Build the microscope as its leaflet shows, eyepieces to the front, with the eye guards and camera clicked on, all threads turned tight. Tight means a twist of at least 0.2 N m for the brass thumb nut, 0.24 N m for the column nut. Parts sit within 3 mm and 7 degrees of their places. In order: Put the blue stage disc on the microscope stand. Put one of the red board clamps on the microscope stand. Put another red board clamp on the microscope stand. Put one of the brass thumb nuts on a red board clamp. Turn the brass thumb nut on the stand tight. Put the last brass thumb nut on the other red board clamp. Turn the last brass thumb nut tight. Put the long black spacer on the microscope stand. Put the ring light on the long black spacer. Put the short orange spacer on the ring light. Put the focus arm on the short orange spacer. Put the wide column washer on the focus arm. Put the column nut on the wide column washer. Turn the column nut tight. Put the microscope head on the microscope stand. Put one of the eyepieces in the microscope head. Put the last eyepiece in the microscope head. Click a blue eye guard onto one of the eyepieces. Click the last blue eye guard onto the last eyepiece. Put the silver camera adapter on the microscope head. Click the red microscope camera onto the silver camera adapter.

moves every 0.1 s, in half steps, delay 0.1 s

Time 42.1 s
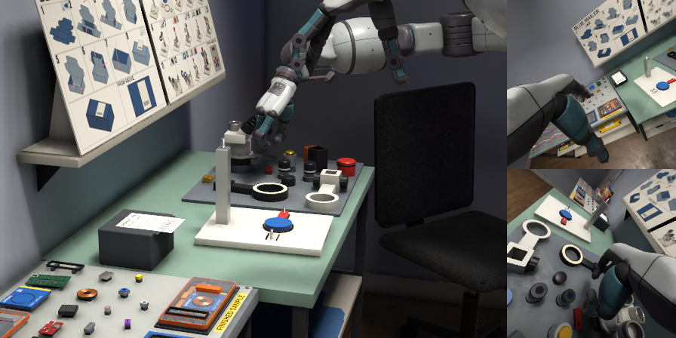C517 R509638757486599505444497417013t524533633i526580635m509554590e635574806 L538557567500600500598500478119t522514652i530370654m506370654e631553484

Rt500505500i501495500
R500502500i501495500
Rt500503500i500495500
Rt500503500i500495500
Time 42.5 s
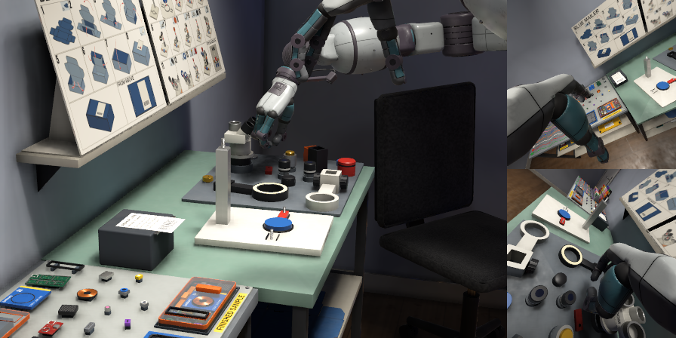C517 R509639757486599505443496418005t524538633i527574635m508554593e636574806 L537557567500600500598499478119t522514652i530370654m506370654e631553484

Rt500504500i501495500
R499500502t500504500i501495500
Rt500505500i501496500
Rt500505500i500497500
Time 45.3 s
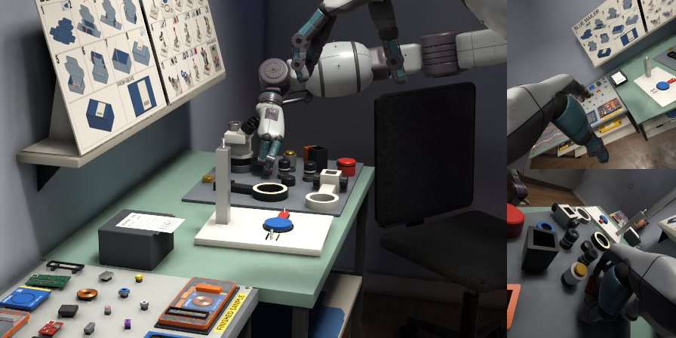C517 R508659773486599497493496400033t523522637i523596640m509554593e621586794 L538557567500600500598500478119t522514652i530370654m506370654e631553484

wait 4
R500500500
hold
hold
Rt501504495i501496495
R500502500t501505495i501495496
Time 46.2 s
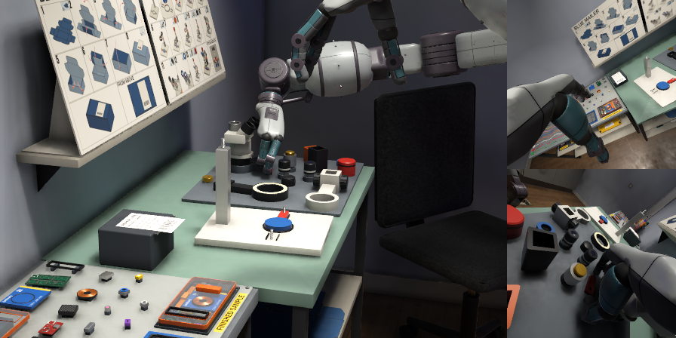C517 R508658772486599497493496400034t523521638i523596640m509554593e621586794 L538557567500600500598500478119t522514652i530370654m506370654e631553484

R500504500i501495497
R500504500t500502498i501496499
Rt500502500i501495500
Ri501495500
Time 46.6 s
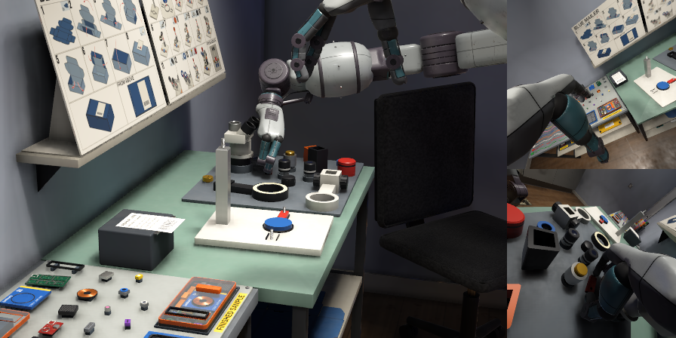C517 R508659773486599497493496400025t524526633i525589635m509554593e622586794 L538557567500600500598500478119t522514652i530370654m506370654e631553484

Rt500503500i500495500
Rt500501500i500499500
Rt500502499i500498499m500500499
R500502500t500504499i500497499m500499496
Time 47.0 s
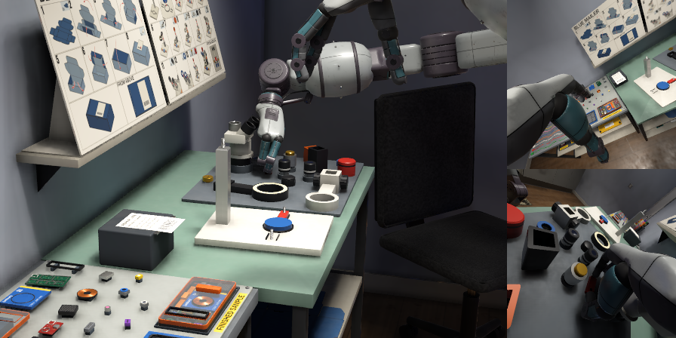C517 R508659772486599497493496400022t524527634i525586636m509554593e621586794 L538557567500600500598500478119t522514652i530370654m506370654e631553484

Rt500503499
Rt501504499i501495499m500500496
R503502507498504499500i501495498m500500496
R506500516498508499500m500500496
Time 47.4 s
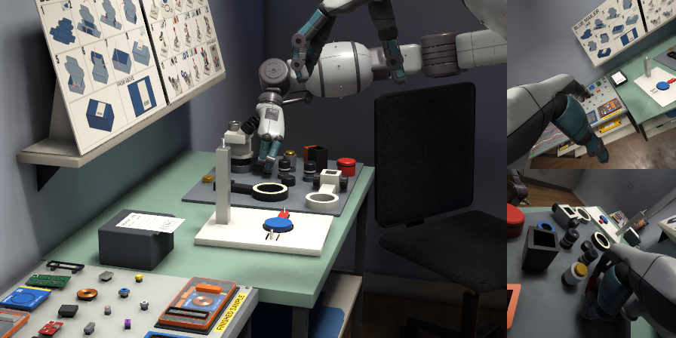C517 R508659773486599497493496400021t524528634i525586636m509554589e622586794 L538557567500600500598500478119t522514652i530370654m506370654e631553484

R512500528500516500500
R514500535500524500500m500500496
R518500540500532500500
R516500539499536502500t500504498m500500496
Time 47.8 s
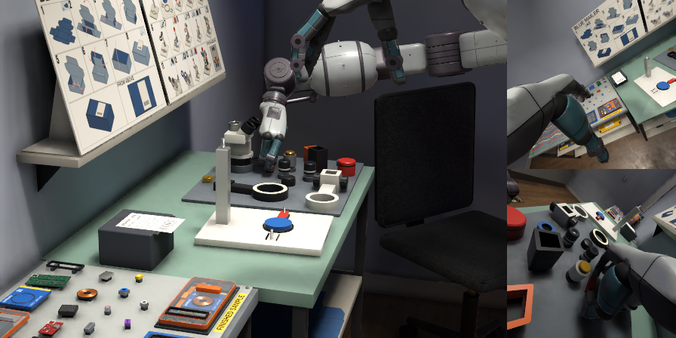C517 R510659777486599498483496402021t525528634i525586636m509554584e626586797 L537557567500600500598500478119t522514652i530370654m506370654e631553484

R516500539499540502500e559488538
R515500538499544502500m500501498
R516500536500548500500
R516502536500550500500t499503499m500502499
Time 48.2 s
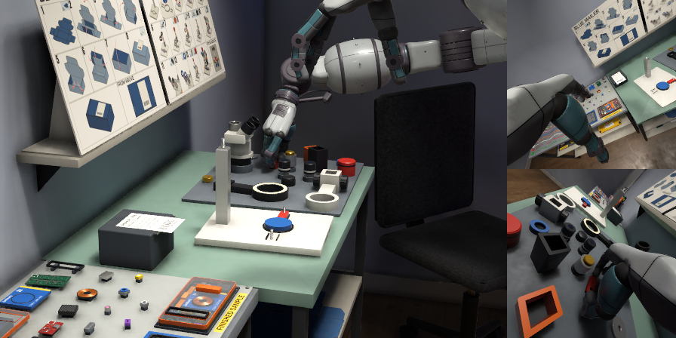C517 R513659785486599502456496410021t525529633i525587636m509554580e637584804 L538557567500600500598500478119t522514652i530370654m506370654e631553484

R516500539500552503500
R516500539500554503500e555474530
R516502536502556501500
R514502535500558500500
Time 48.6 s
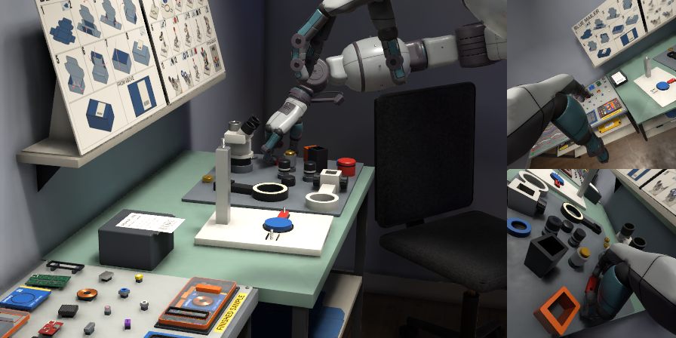C517 R517659793488599507427496432022t524529634i525587635m509556579e649581810 L538557567500600500598500478119t522514652i530370654m506370654e631553484

R514502532500554500500
R511500530500548503500
R506500522500534503500
R503502510
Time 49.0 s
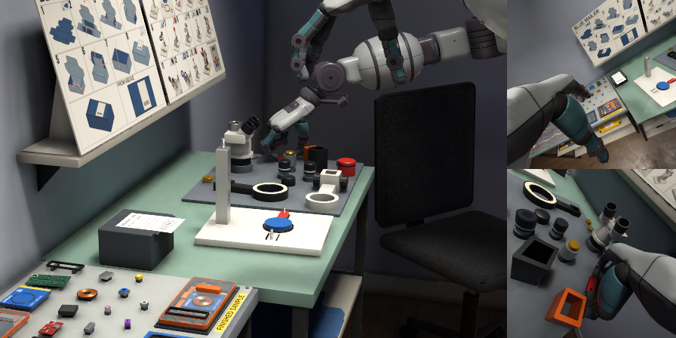C517 R519659800491599511407496464022t524528634i525586635m509556579e656576814 L538557567500600500598500478119t522514652i530370654m506370654e631553484

R500502503500504500500
hold
hold
R500500500t500502499i501497499
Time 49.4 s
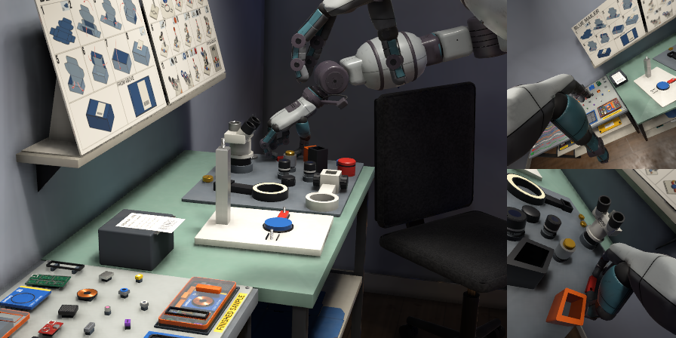C517 R520659801491599512404495471022t524528634i525587635m509556579e657575814 L538557567500600500598500478119t522514652i530370654m506370654e631553484

Rt499500500i500499500
R500498500t500499500i500501500
R500494500
R500480500t500498500i499502500
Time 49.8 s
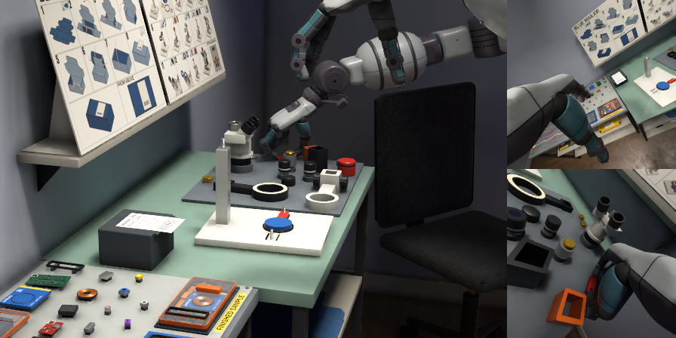C517 R520659801491599512404495471023t524528634i525587636m509556579e657575814 L538557567500600500598500478119t522514652i530370654m506370654e631553484

R500470500t500496500i499505500m500499506e502482504
R500474500t499493505i498508504m500500507
Rm500500507
Ri499503503m500500507
